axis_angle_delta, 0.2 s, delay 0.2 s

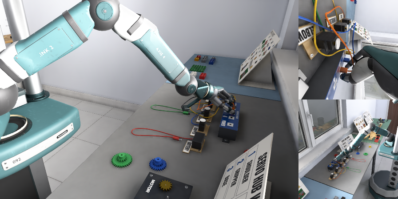R 538 585 65, 78 18 -60, -9 98 16, 8, tips 15 30 124, 15 63 125, 6 44 77. Base. Camera 636 -205 452, -46 77 -44, 85 52 1

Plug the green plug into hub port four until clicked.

position: -2.9 -0.6 4.3; rotation: -0.54 0.71 0.45 2.5; gripper: 1.0; thumb: 0.0 -0.2 0.0; index: -0.1 0.1 0.0; middle: 0.0 0.0 -0.2
